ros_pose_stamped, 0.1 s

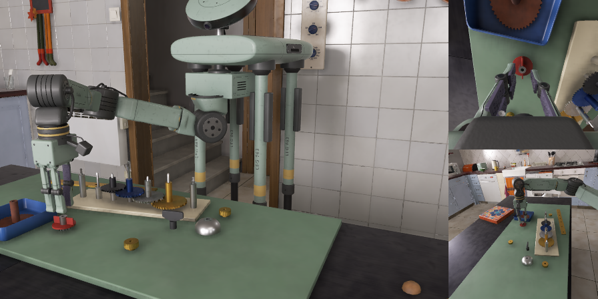R 812 42 81, -1 0 -100, -94 -34 1, 29. Base. Camera 1258 811 395, -79 -57 -24, -58 81 0
pose: {position: {x: 0.8124, y: 0.0421, z: 0.0806}, orientation: {x: 0.820, y: -0.573, z: -0.004, w: 0.001}}
gripper: {position: 0.0291}
base: {forward: 0.0000, left: 0.0000, turn_left: 0.000}

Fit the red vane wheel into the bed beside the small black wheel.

pose: {position: {x: 0.8137, y: 0.0420, z: 0.0731}, orientation: {x: 0.820, y: -0.573, z: 0.000, w: -0.001}}
base: {forward: -0.0001, left: 0.0000, turn_left: 0.000}
